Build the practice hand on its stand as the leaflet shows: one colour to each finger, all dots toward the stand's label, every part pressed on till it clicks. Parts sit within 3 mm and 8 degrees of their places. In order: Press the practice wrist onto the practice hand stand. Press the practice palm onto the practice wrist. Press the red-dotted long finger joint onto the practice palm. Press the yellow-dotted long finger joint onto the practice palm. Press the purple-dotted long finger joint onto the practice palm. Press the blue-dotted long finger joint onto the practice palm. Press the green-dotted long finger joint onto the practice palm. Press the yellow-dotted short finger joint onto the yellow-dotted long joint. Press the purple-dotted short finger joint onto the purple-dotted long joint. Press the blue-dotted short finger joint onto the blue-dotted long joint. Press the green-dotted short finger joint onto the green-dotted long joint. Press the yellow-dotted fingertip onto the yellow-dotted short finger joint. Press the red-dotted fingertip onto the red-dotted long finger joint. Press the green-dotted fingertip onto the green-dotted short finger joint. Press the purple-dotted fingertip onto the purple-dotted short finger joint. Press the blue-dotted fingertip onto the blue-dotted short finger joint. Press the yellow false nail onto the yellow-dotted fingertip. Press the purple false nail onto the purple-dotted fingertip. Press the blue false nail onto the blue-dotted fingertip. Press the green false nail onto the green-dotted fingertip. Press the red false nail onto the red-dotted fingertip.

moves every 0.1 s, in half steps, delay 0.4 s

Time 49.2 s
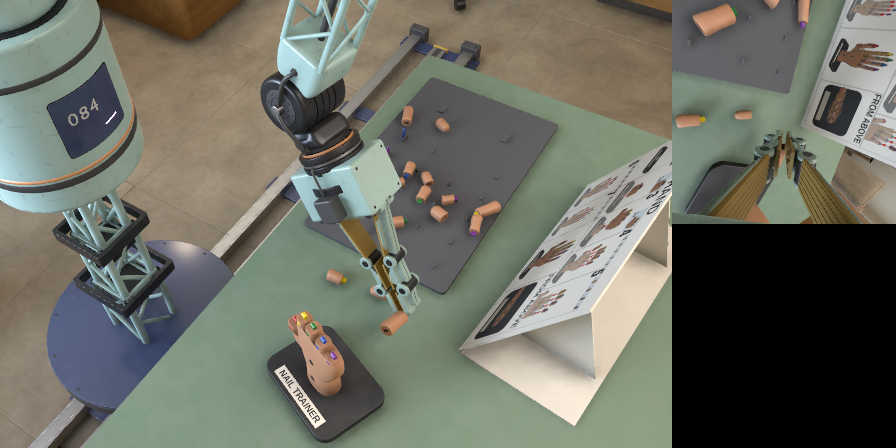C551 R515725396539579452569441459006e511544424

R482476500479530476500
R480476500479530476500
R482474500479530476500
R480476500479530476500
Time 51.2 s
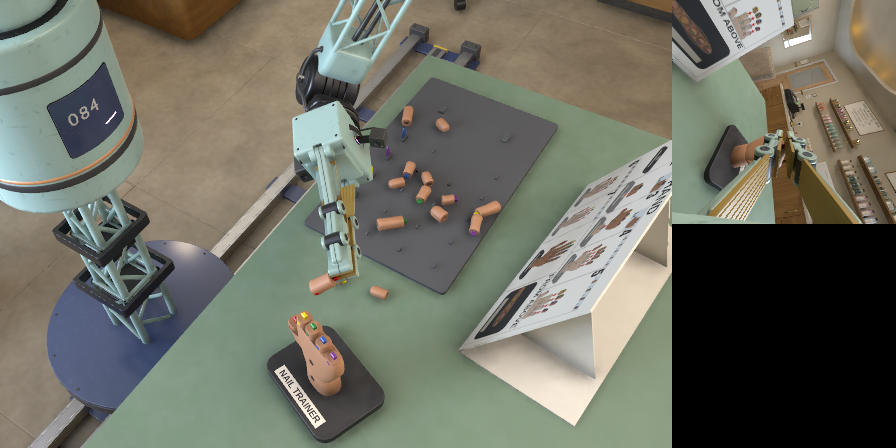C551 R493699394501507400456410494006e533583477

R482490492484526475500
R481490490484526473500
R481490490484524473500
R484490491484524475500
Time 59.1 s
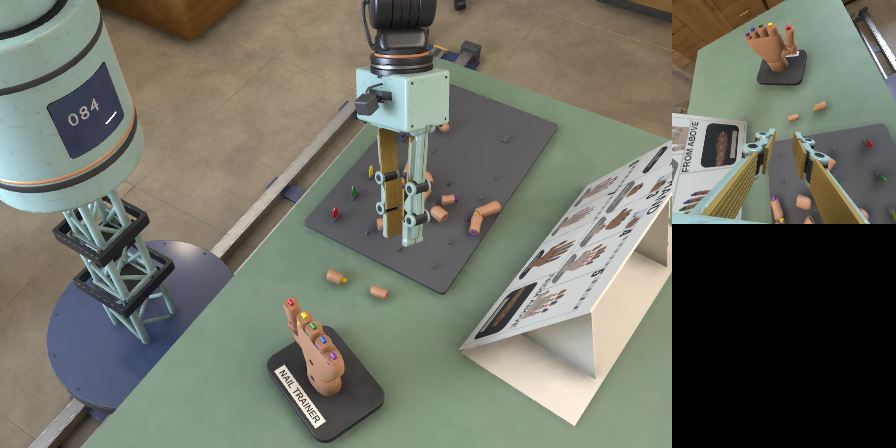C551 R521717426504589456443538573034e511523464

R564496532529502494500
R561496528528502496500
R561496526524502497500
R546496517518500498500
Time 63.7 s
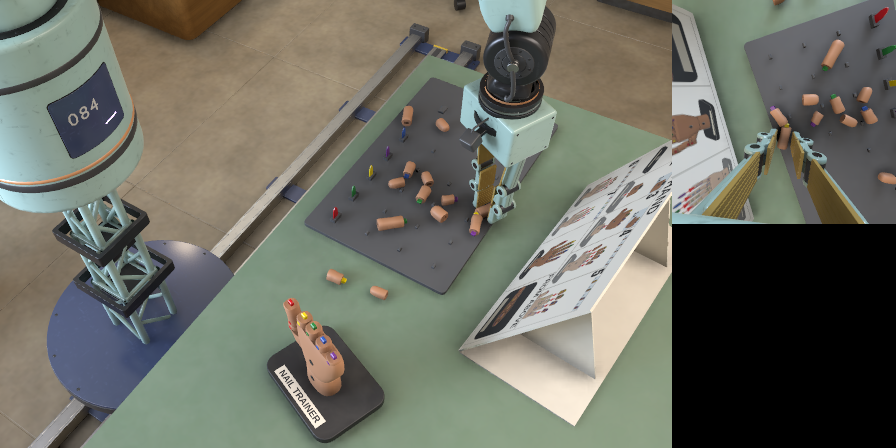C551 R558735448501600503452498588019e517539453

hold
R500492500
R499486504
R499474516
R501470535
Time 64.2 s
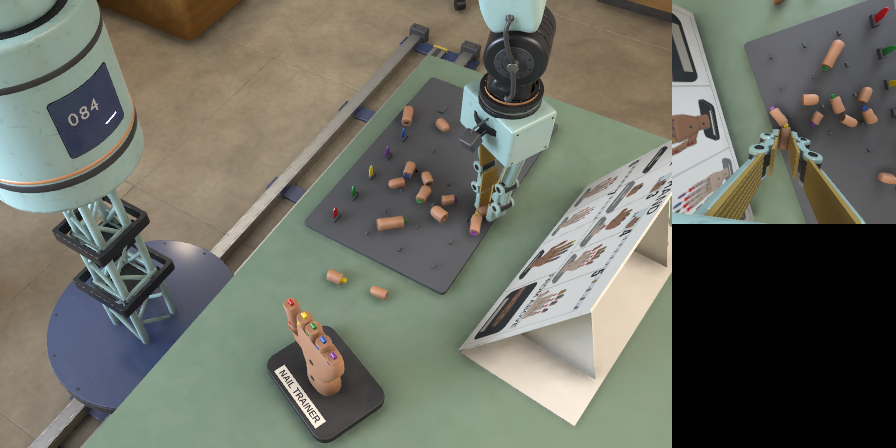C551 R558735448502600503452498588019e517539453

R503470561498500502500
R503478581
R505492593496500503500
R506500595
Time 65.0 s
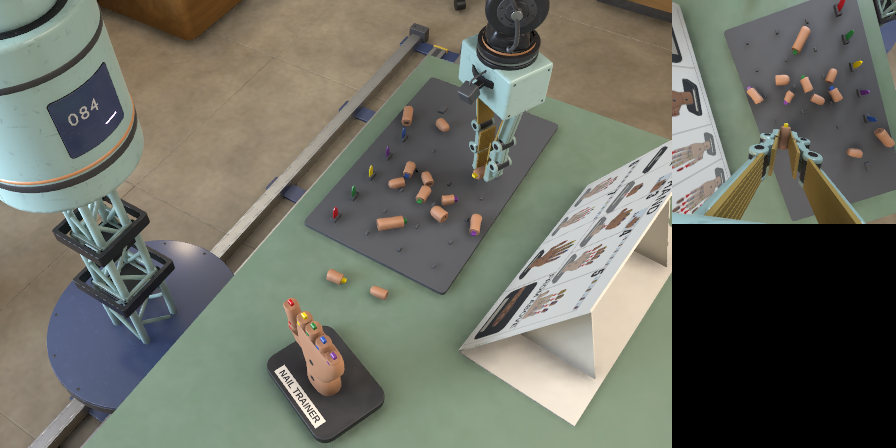C551 R558727470501600501452500588019e517532472

R501516514
R499518504
R500516500
R500512500
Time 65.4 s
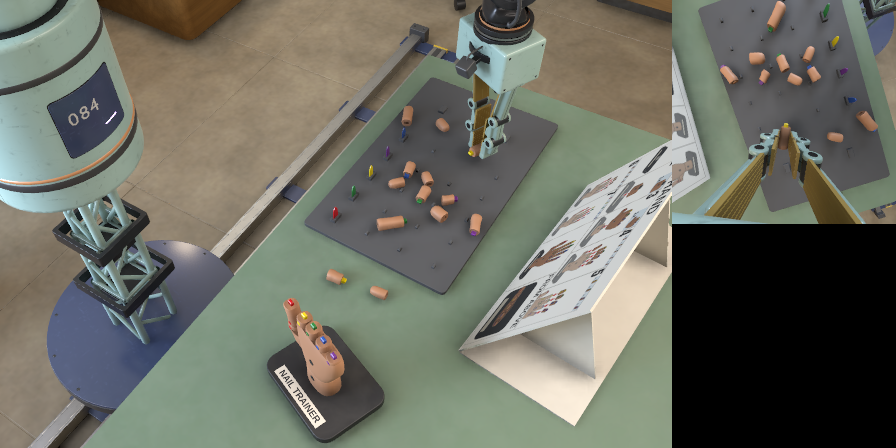C551 R559730482500600499452501587019e519535483

R500508500
R500506500
hold
R500502500
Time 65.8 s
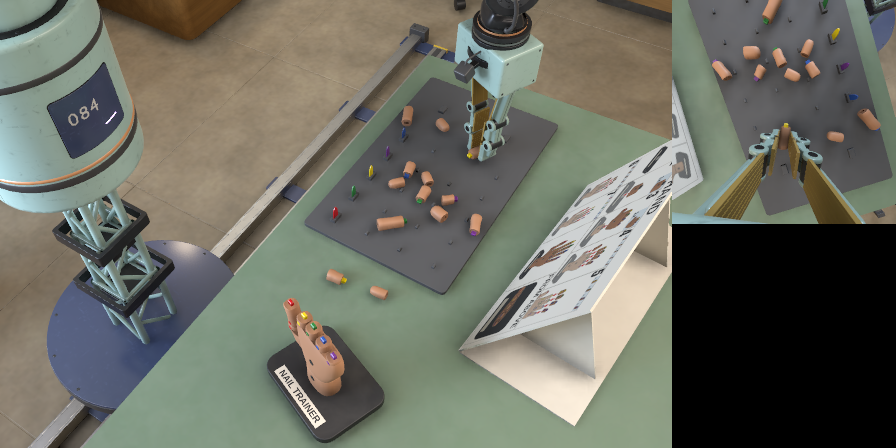C551 R559734483500600500451500587019e520538483

hold
hold
hold
R500500500500500500515
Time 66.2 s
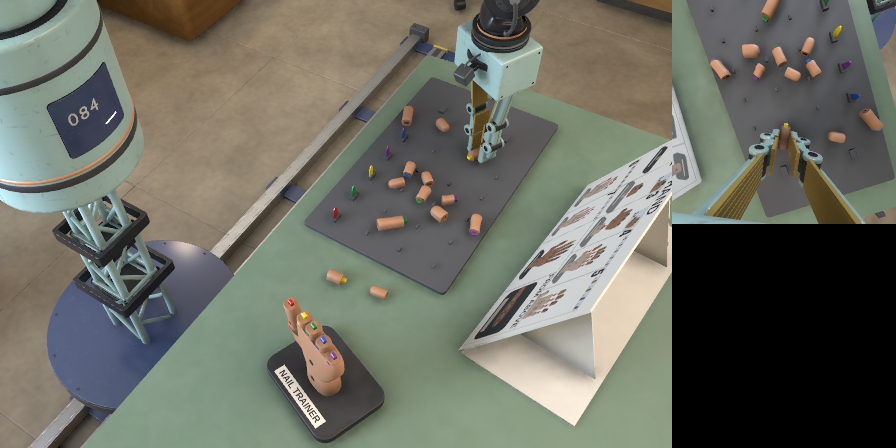C551 R559735483500600500452500587019e520538483

hold
hold
hold
hold
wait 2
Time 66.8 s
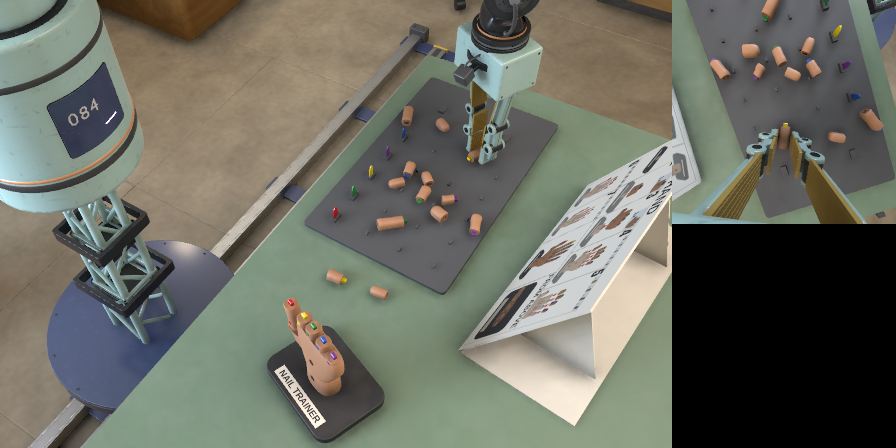C551 R559735483500600500452500587034e520538483

hold
R500492500
R500482500
R500464500
R500448500
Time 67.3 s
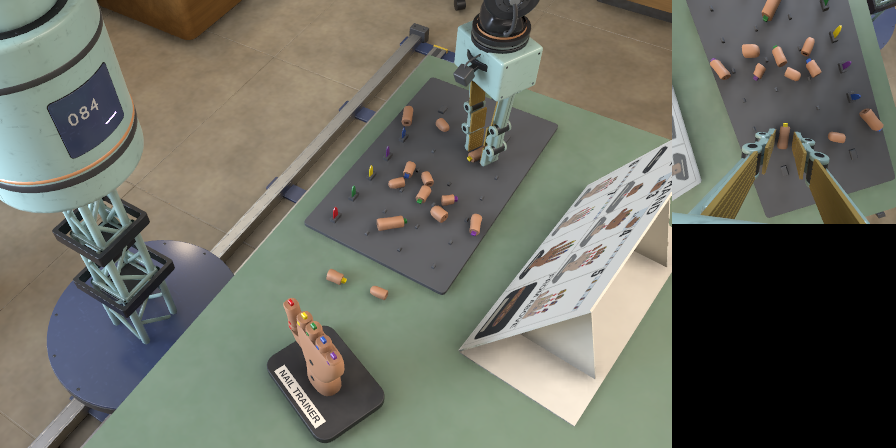C551 R559735483500600500452500587034e520538483

R500428500
R500416500
R502400502
R500390502
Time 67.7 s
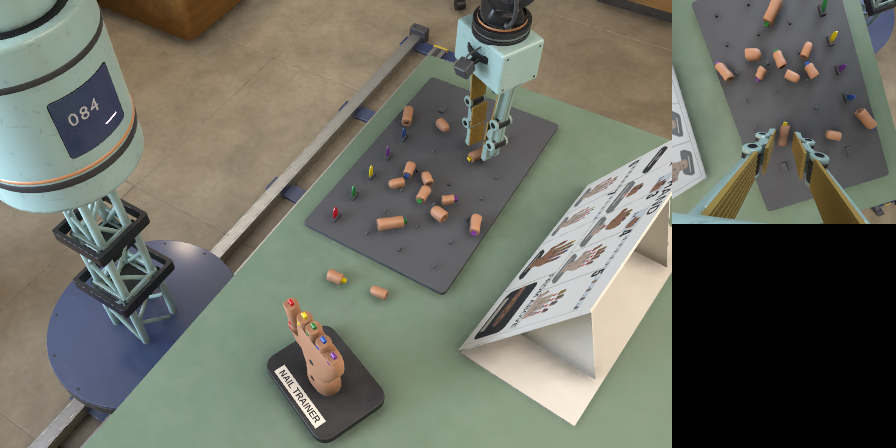C551 R559728483501600500452500587034e517533483

R502384500
R502384500
R500386500
R500386500
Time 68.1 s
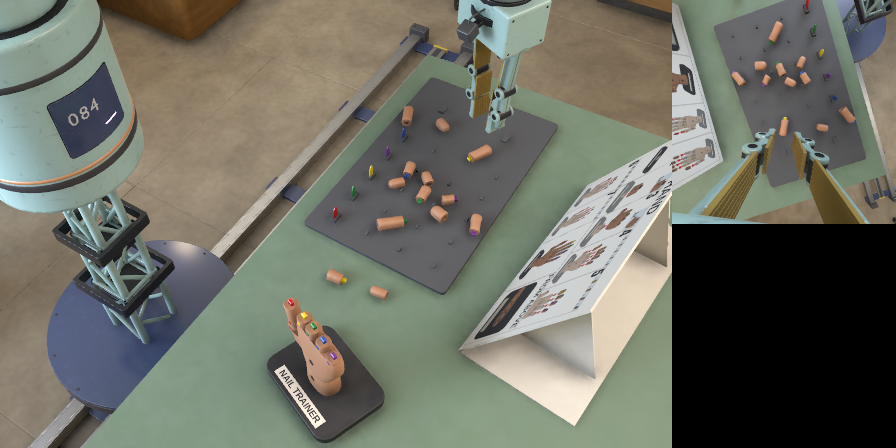C551 R559708483501600500452501587034e508516483

R500392500
R500402500
R500428500
R500456500
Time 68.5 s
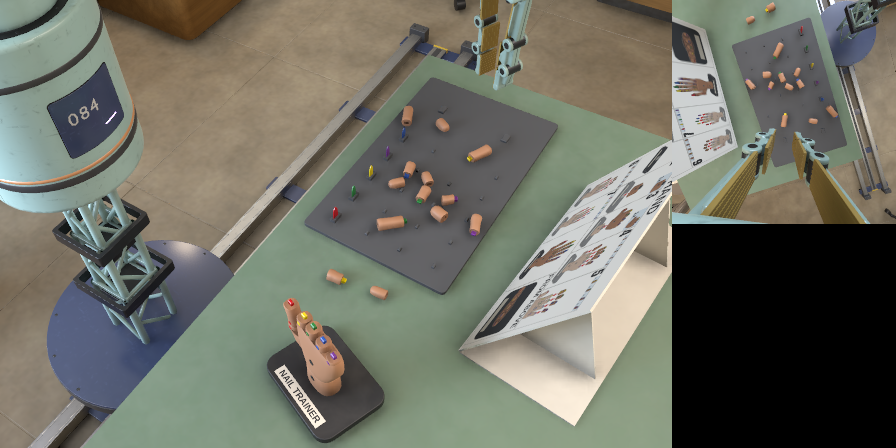C551 R559684483502600500452501587034e495499483

R502482500
hold
hold
hold
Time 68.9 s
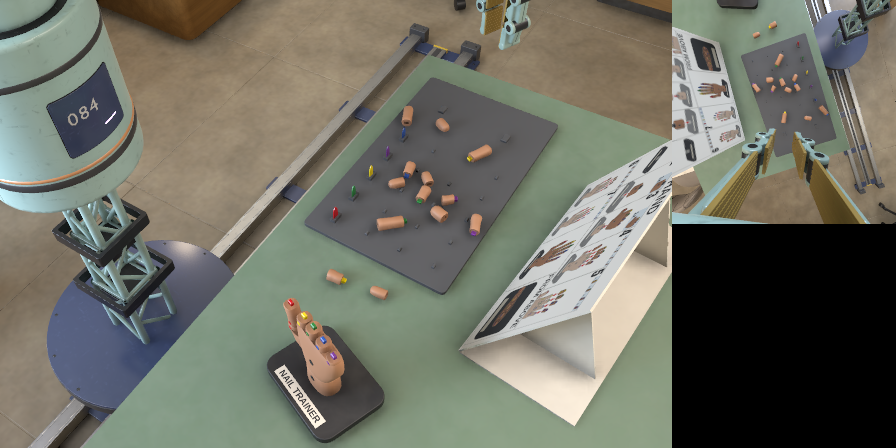C551 R559668483501600500452500587034e487490483

hold
hold
R500506500
R500516500e500516500
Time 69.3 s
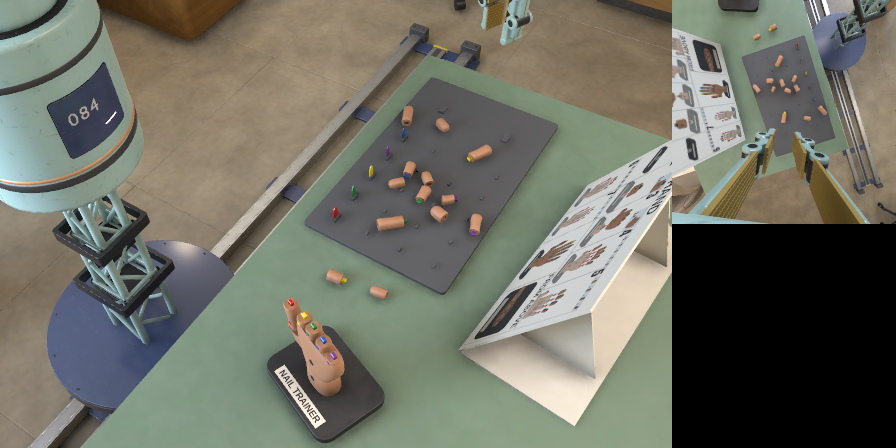C551 R559667483500600500452500587034e486490483

R500528500e498528500
R498538500e498538500
R500544500e502542500
R500554500e506548501
R500550500e504548499
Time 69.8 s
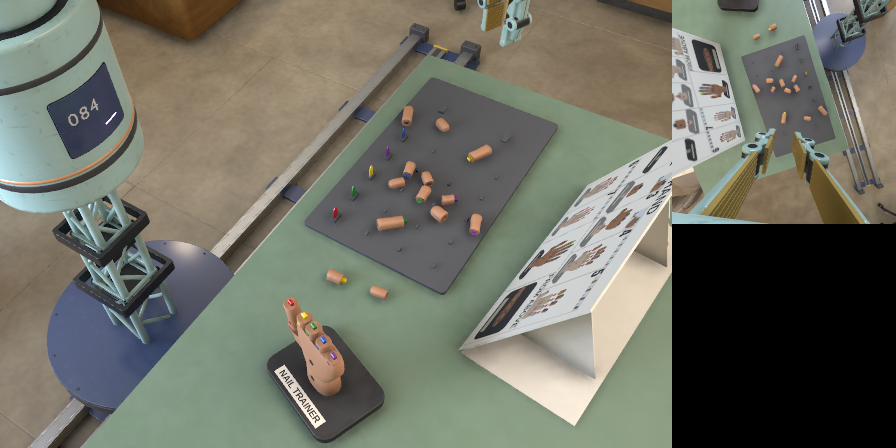C551 R559670483500600500452500587034e487493483

R500546500e502546500
R500540500e498540500
R500542500e500542500
R500540500e498540500
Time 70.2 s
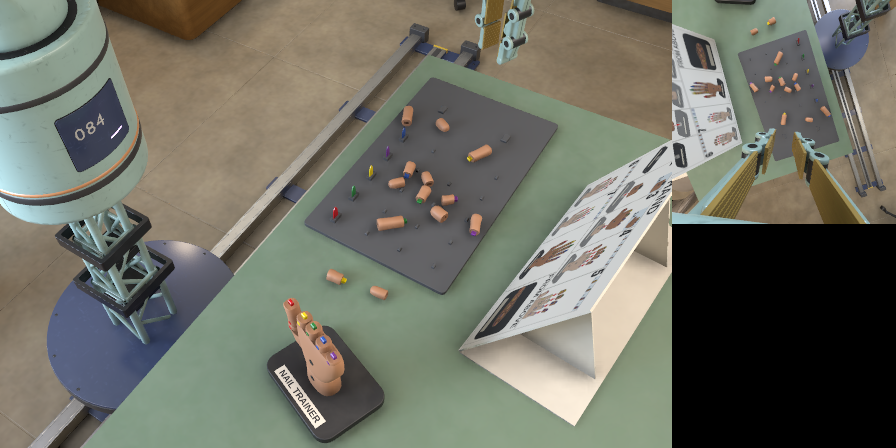C551 R559680483500600500452500587034e488502483

R500542500e500542500
R502542500e500542500
R500542500e500542500
R500540500e498540500
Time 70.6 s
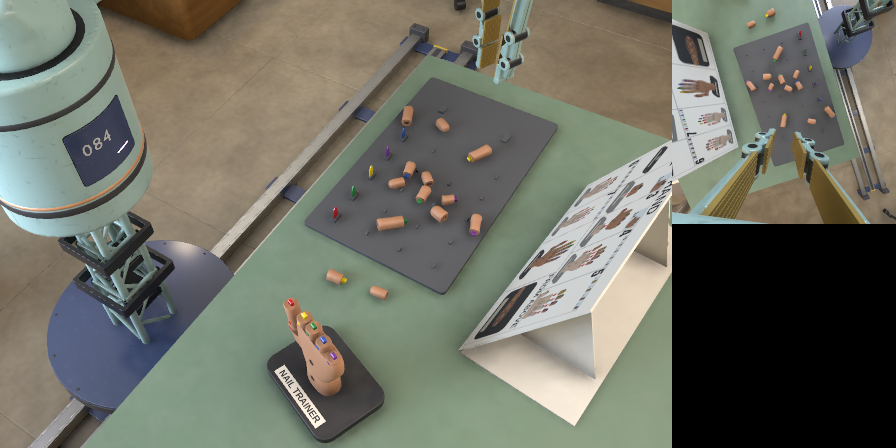C551 R559689483500600500452500587034e488511483

R500542500e500542500
R500542500e500542500
R500542500e500542500
R500540500e498542500
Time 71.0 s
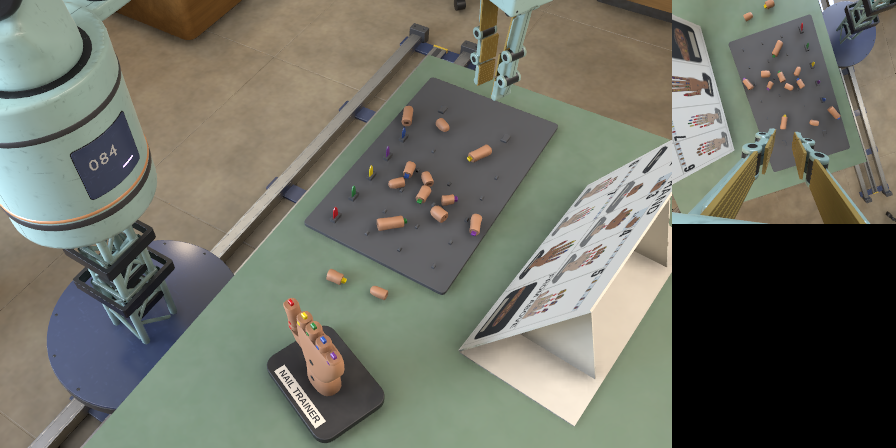C551 R559697483500600500452500587034e488520483

R500544500e500544500
R500544500e500544500
R500544500e500542500
R500540500e498542500
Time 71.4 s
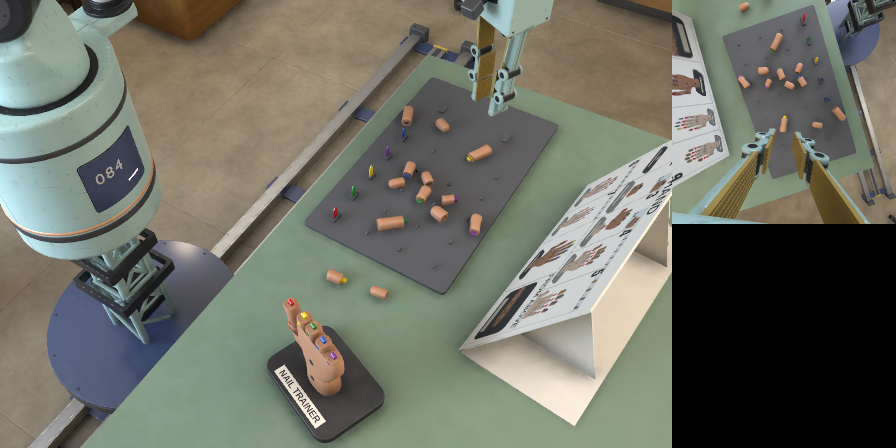C551 R559706483500600500452500587034e488529483

R500534500e494538501
R500526500e492532500
R500514500
hold
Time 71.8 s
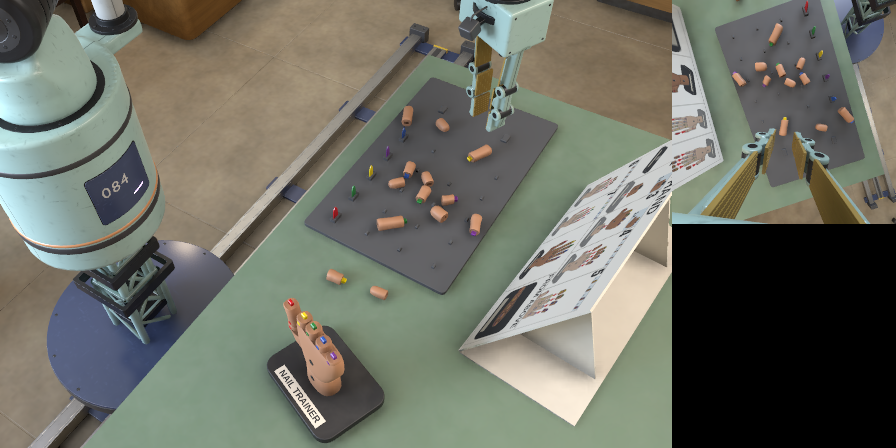C551 R559715483500600500452500587034e487538483

hold
hold
hold
hold
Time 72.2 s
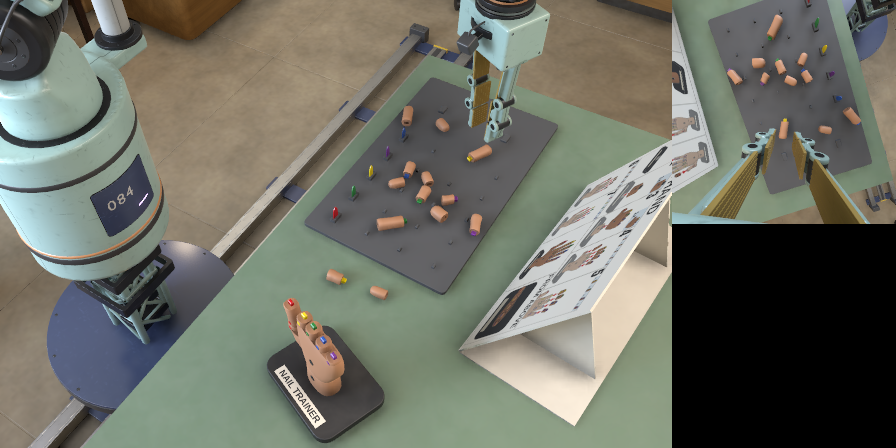C551 R559720483500600500452500587034e486542483

R491498496500498500500
R479498488500494500500
R465512479500490500500
R458528476500490500488
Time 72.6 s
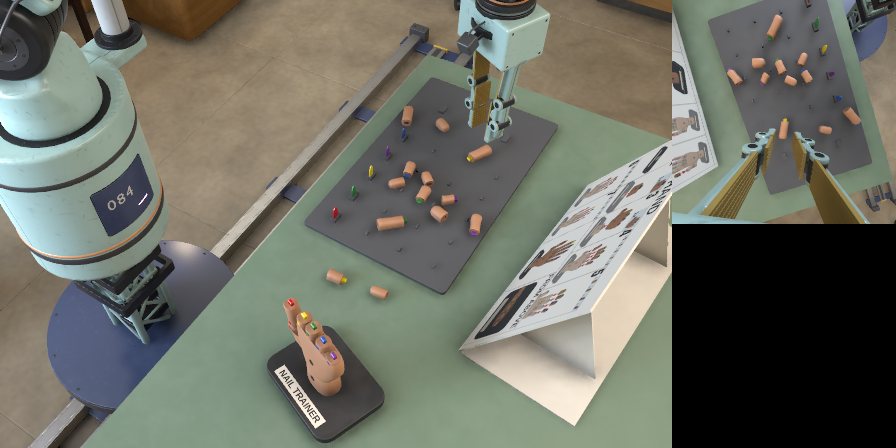C551 R559720483500600500452500587034e487542483

R465530481
R481518490500498500500
R495510497
R498508500
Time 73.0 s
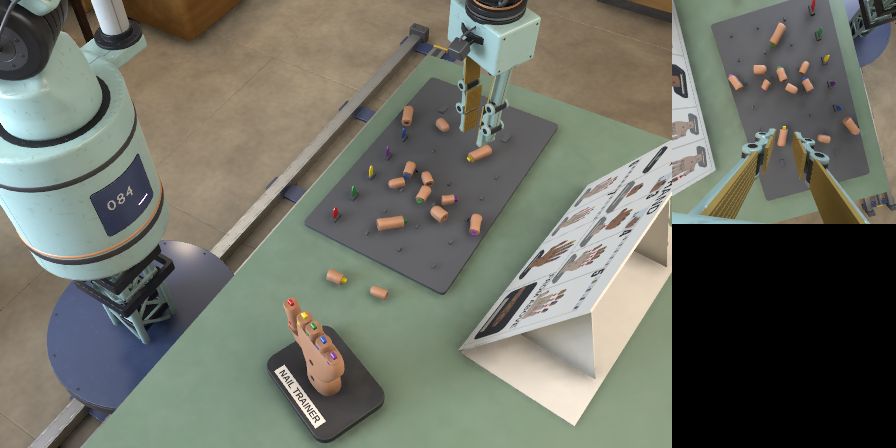C551 R553722479500600500447500585034e485540480

hold
hold
hold
R500512492511498506500
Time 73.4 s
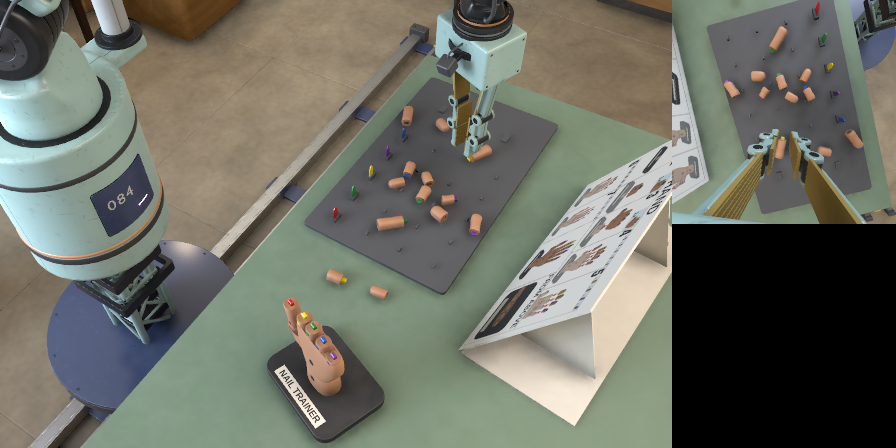C551 R550725478501600500446500584022e486541479

R501524487522496508500
R503530487520498506500
R500526498
R498524502
R500526502
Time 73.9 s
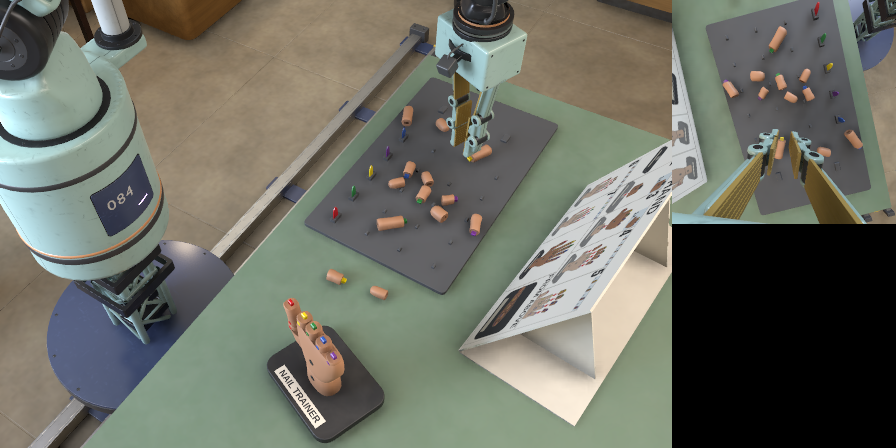C551 R550726477498600504445495583022e488544475

R500520502
R500516502
R498508500
R498504500
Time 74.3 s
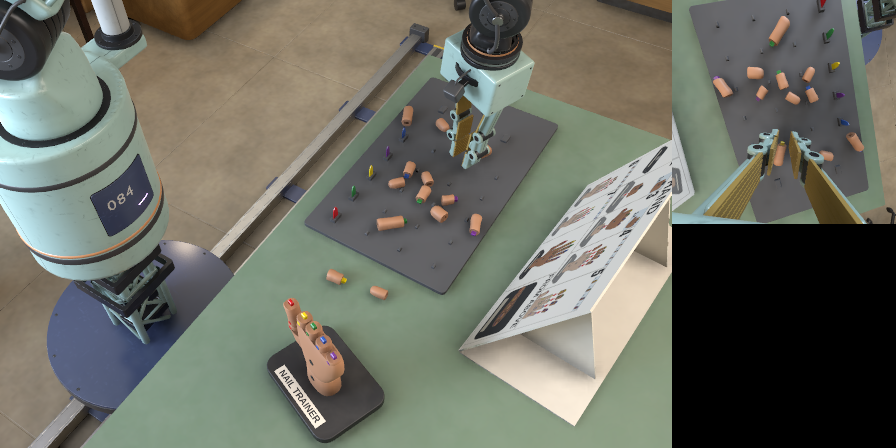C551 R550732476496599511445489583022e492548473

R500502500
R500502502
hold
R500500500500500500478
